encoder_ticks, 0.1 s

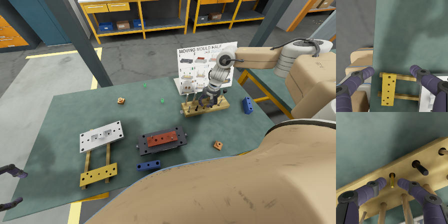R joints 77 56 -97 88 -72 -6 71, 374 -417 68, 0 0 -100, 64 77 0, 18, tips 0 -17 146, 0 17 147. L joints 112 72 -118 123 -80 1 -40, 288 418 172, 0 0 -100, 100 0 0, 59, tips 0 38 146, 0 -38 146. Torso joints 609. Base. Head -24 56. Camera 81 -29 626, 51 -23 -83, -41 -91 0
2929,2683,946,3048,1229,1975,2860,18,0,-17,146,0,17,147,3318,2862,707,3446,1140,2064,1592,59,0,38,146,0,-38,146,609,0,0,2048,1770,2684

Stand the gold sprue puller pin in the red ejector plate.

2928,2683,947,3048,1231,1974,2860,16,0,-15,146,0,14,147,3318,2862,707,3446,1140,2065,1592,59,0,39,146,0,-38,146,609,0,0,2048,1770,2684
